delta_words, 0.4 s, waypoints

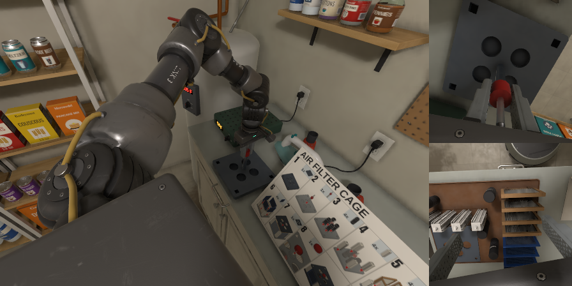R 464 349 -228, 0 100 0, -59 0 81, 110. L 129 579 559, 0 100 0, -83 0 -56, 26. Base. Head 54 43. Camera 1587, 0 68 73, 100 0 0

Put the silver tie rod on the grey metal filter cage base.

L down 1 ccw 1 open 15 B500500500 E499500
